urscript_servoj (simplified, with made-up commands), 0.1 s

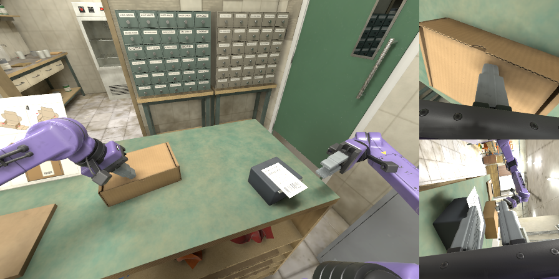R joints 109 114 77 89 56 -156 69, 274 -478 121, -3 100 -9, -2 8 100, 29. L joints 111 38 85 97 -46 -82 85, 533 44 88, 18 -40 -90, -1 91 -41, 0. Torso joints 616. Base. Head -25 37. Camera 129 -38 467, 72 -34 -60, -43 -91 0
right: servoj([1.9076, 1.9867, 1.3475, 1.5607, 0.9838, -2.7281, 1.2098])
right: rq_move(176)
left: servoj([1.9298, 0.6590, 1.4765, 1.6948, -0.8076, -1.4305, 1.4893])
left: rq_move(255)
set_torso([0.616])
set_base([0.000, 0.000, 0.0000])
set_head([-0.4392, 0.6431])

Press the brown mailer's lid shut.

right: servoj([1.8691, 2.0252, 1.2751, 1.5578, 0.9993, -2.7038, 1.2012])
left: servoj([1.9289, 0.6586, 1.4755, 1.6945, -0.8066, -1.4321, 1.4885])
set_base([0.000, 0.000, 0.0002])
set_head([-0.4378, 0.6431])
